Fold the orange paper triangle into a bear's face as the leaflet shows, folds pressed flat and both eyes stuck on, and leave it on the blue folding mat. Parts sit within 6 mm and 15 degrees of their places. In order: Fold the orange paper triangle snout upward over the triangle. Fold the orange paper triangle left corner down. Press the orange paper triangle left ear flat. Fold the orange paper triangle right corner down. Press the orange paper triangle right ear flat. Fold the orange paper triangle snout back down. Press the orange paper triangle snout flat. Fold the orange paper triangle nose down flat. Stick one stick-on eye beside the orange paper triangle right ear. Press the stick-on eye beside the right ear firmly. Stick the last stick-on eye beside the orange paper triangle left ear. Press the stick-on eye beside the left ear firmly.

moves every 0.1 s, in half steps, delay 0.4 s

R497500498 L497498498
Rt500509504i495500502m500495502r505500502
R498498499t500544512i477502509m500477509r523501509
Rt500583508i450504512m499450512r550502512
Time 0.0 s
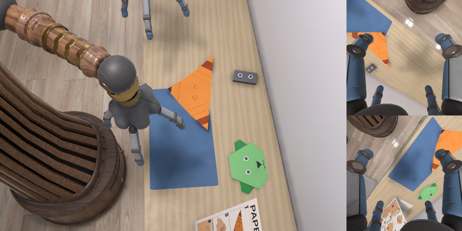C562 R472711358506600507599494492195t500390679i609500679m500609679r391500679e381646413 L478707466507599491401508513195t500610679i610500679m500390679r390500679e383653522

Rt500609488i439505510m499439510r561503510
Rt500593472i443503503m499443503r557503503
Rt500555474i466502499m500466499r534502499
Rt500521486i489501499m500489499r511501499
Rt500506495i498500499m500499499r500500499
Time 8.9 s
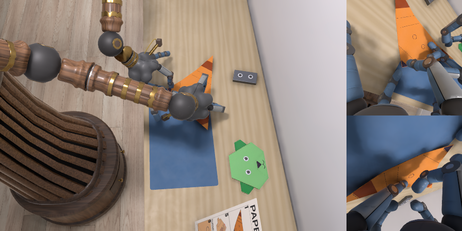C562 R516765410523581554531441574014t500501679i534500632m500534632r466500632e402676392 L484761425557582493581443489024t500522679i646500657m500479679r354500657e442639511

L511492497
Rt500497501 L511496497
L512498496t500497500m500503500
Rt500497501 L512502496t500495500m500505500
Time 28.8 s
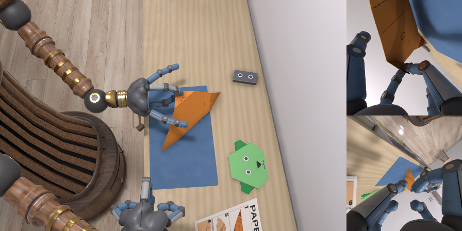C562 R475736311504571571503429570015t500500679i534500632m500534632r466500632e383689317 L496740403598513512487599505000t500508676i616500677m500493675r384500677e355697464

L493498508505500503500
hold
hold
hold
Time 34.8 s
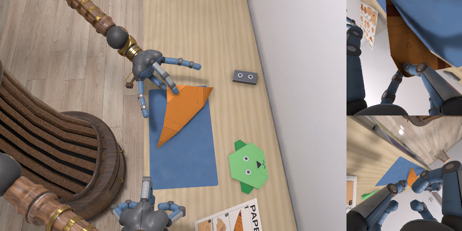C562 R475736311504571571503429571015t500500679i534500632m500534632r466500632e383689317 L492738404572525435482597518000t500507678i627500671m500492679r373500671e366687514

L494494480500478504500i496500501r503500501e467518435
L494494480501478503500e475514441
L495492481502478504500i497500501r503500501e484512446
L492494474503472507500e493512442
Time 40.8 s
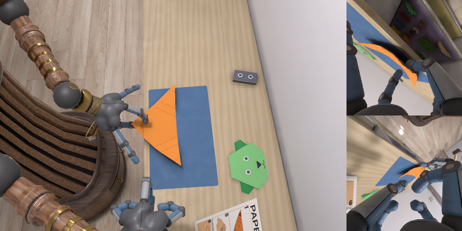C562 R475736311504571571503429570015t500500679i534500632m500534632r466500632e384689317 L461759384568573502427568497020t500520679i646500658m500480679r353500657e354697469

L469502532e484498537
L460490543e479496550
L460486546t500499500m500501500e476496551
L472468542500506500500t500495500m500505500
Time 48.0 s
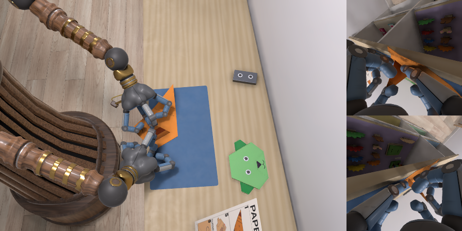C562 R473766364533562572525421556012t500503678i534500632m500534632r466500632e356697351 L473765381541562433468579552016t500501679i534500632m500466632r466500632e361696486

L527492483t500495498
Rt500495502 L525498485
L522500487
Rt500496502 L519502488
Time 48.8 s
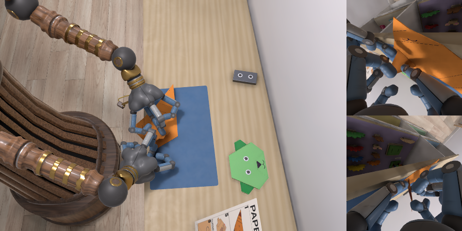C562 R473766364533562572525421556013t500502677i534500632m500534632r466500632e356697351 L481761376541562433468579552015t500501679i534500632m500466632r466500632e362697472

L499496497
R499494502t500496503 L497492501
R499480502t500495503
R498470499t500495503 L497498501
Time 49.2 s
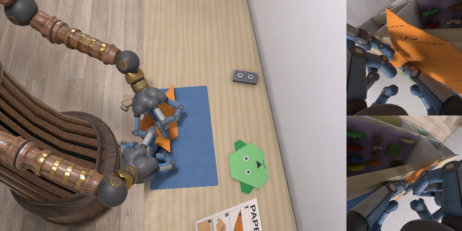C562 R473766364533562572525421556013t500502677i534500632m500534632r466500632e356697351 L483763375541562433468579552015t500500679i534500632m500466632r466500632e363697467

R499470497t500499500
R503482488t500502499
R512498470t500503498
R522512460
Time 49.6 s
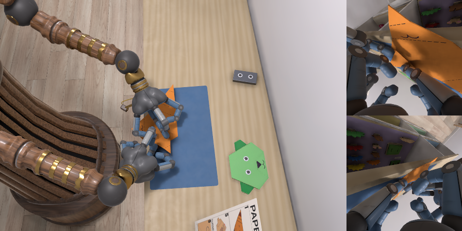C562 R473762364533562571526421556017t500497680i534500632m500534632r466500632e355697351 L483762375541562433468579553015t500500679i534500632m500466632r466500632e363697467

R535520462
R543520475
R545512492
R534506502
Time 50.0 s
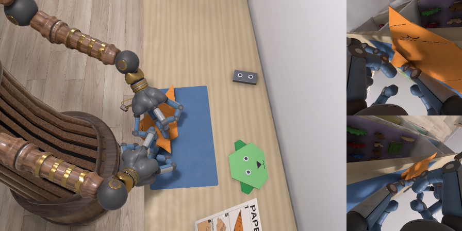C562 R476762358533562572525421556015t500499679i534500632m500534632r466500632e359697348 L483762375541562433468579553015t500500679i534500632m500466632r466500632e363697467

hold
R501498503
hold
hold
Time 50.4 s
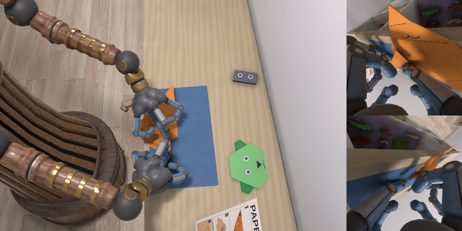C562 R485765355532561572525421556015t500500678i534500632m500534632r466500632e368696341 L483762375541562433468579553015t500500679i534500632m500466632r466500632e363697467

hold
R503498502500502500500 L499514502500502500500
R507498504 L497526501
R504498505 L497518501
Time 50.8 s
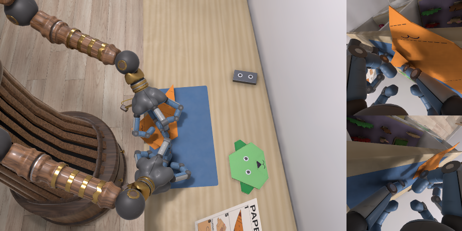C562 R485765355533562572525421556015t500500678i534500632m500534632r466500632e368696341 L483762375541562433468579553015t500500679i534500632m500466632r466500632e363697468

R500498504
R497494505 L496502502
R496488507
R494486510 Lt500504502
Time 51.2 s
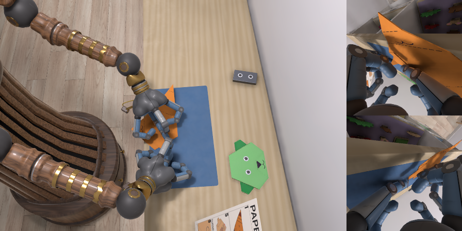C562 R487765355533562572526421556015t500499679i534500632m500534632r466500632e368696341 L483766374540562432468579553013t500498678i534500632m500466632r466500632e363697466

R491488515 Lt500505502
R490492517
R488496516 Lt500506503
R488500516
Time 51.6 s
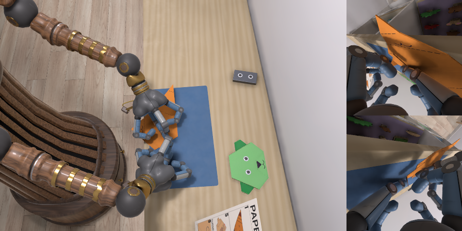C562 R486764357533562571526421556015t500499679i534500632m500534632r466500632e367696342 L483766375540562432468579553012t500497677i534500632m500466632r466500632e363697466

R491504515
R492514514
R493520512 Lt500506503
R496512507 Lt500506504
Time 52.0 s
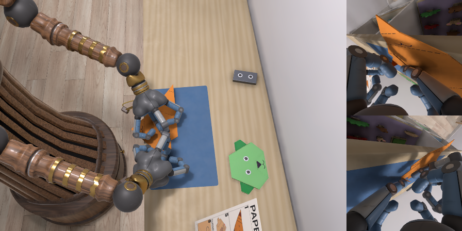C562 R484763360533562571526421556015t500500679i534500632m500534632r466500632e364697344 L483766375541562432468579553013t500498677i534500632m500466632r466500632e363697466

R498502503t500499501 L497500501t500507504
R498490503 L497490501
R498476503 L499478502t500508504
R498466499t500498501 L498470503
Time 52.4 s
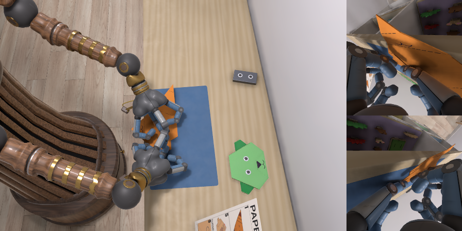C562 R483766362533561572526421556012t500503677i534500632m500534632r466500632e364697345 L483766375541562432468579553013t500498677i534500632m500466632r466500632e363697466

R498462499 L498466508t500499499
R495466511 L502462527t500495497
R490474524 L507456551t500495497
R484484535 L511452570e498498546
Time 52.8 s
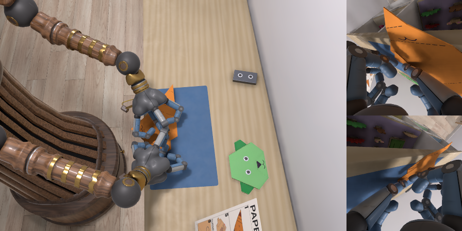C562 R483762362533562571526421556014t500501678i534500632m500534632r466500632e363697345 L483762375540562433468579553021t500506682i534500632m500466632r466500632e363697467

R480492544 L512452580
R480498549 L513468590t500499500
R480502549 L514484595
R481502542 L516494596
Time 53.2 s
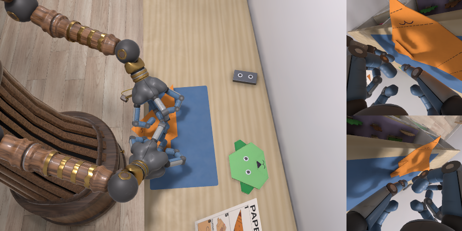C562 R481756366533562571526421556015t500500679i534500632m500534632r466500632e359697348 L485753385541562433468578553016t500501679i534500632m500466632r466500632e362697476

R482502538e481498524 L516498596e499496525
R484502535 L516498596e501496522
R485502533 L514500595e502498513
R487502529 L515500591e504500505
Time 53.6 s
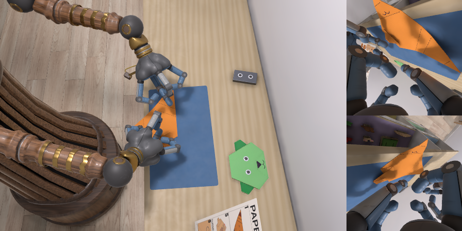C562 R477756377533562571526421556015t500500679i534500632m500534632r466500632e354697352 L488748405540562433468579553015t500500679i534500632m500466632r466500632e361696484

R488502523 L513504583e508500502
R489500519 L509520562
R491500515 L504536540
R495500509 L499540521
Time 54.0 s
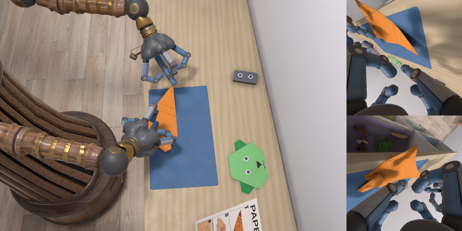C562 R474757384533562571526421556015t500500679i534500632m500534632r466500632e350697356 L492748427540562432468579553015t500500679i534500632m500466632r466500632e361695489

L498534511
L498518503
L497504501
hold
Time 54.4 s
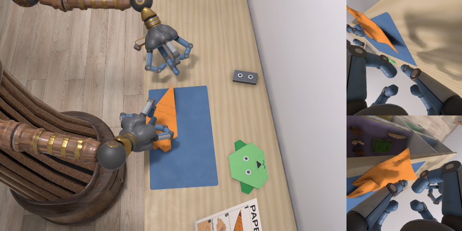C562 R472757388533562571526421556015t500500679i534500632m500534632r466500632e348697358 L494755437540561432468579553015t500500679i534500632m500466632r466500632e362695488

hold
hold
hold
hold
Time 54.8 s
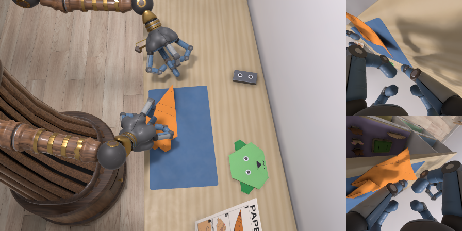C562 R472757388533562571526421556015t500500679i534500632m500534632r466500632e348697358 L494757438540562432468579553015t500500679i534500632m500466632r466500632e363695488

R499500497 L498498496
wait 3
R497518498 L491520488
R497536498 L487538478
R497536498 L487534476
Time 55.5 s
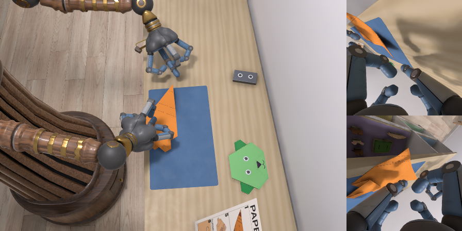C562 R473758387533562571526421556015t500500679i534500632m500534632r466500632e348697358 L494757437540562432468579553015t500500679i534500632m500466632r466500632e363695487

R498526499 L488520477
R498516499 L486510473
R498508499 L484502469
L480496467
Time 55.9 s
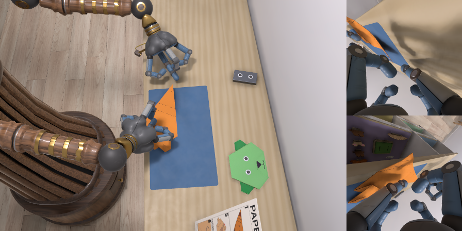C562 R472763387533562572526421556015t500500679i534500632m500534632r466500632e349697357 L493763434540562432468579553015t500500679i534500632m500466632r466500632e362696485

L480490464
L479474461
Rt500497502 L478462459
R497500501 L478458459
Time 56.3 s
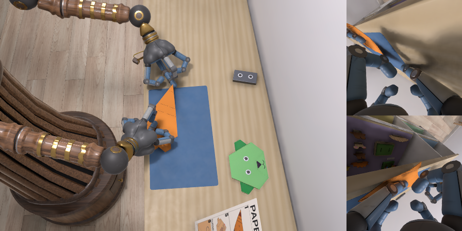C562 R472766387533562572526421556013t500502678i534500632m500534632r466500632e350697356 L490765428541562433468579553015t500500679i534500632m500466632r466500632e360696487

L477462458
Rt500496502 L475466457
L475472457
L474486458e497496510
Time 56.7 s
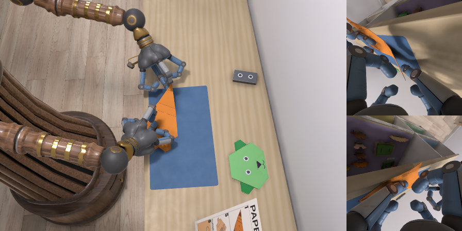C562 R472766387533562571526421556013t500502678i534500632m500534632r466500632e350697357 L485759419541562433468578553015t500500679i534500632m500466632r466500632e357695492

Rt500495503 L475502461e499498509
L477516472
L479530485
Rt500494503 L478538498
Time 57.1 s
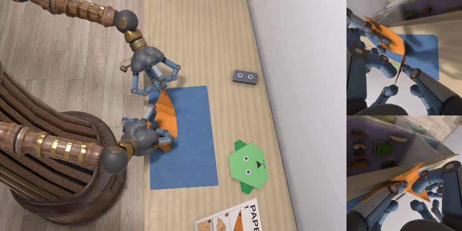C562 R472766387533562571526421556013t500502678i534500632m500534632r466500632e350697357 L480752410541562433468579553015t500500679i534500632m500466632r466500632e355694495

L478538505
L478526501
Rt500494503 L482516496
L484512495
